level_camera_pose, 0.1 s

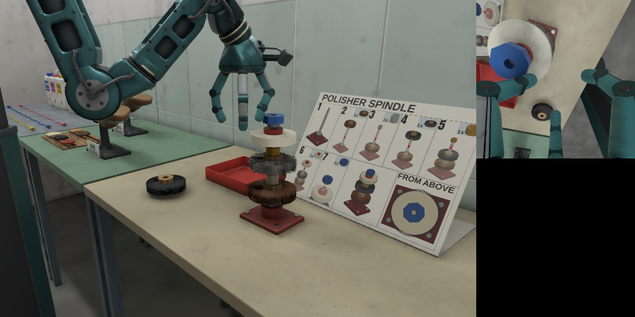R 8 139 706, 0 100 0, -86 0 -50, 76, tips 0 -39 151, 43 25 153, -43 25 153. Base. Camera 389, 0 31 95, 100 1 0
R502535426500600500414500450076t500500500i500500500m500500500 B500500500

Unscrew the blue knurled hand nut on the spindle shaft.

R503535424500600500413500450083t500489502
